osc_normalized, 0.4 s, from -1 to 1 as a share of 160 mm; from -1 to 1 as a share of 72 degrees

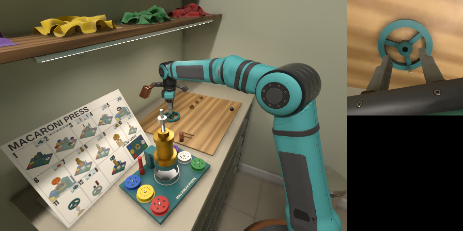R 765 -354 65, 0 0 -100, -37 93 0, 44. Camera 337 404 559, 41 -75 -52, -89 -46 -4

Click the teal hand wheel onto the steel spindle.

[-0.001, 0.001, -0.175, 0.000, 0.000, 0.000, 0.19]
